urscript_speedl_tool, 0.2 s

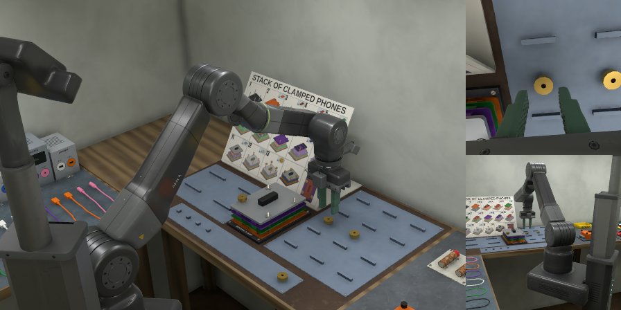R 188 983 1507, 0 100 0, 64 0 -77, 33. Camera 1038, -3 47 88, 100 7 0

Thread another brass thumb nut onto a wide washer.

speedl(in_tool([0.002, 0.000, 0.001, 0.00, 0.00, 0.00]), a=5)
rq_move(178)
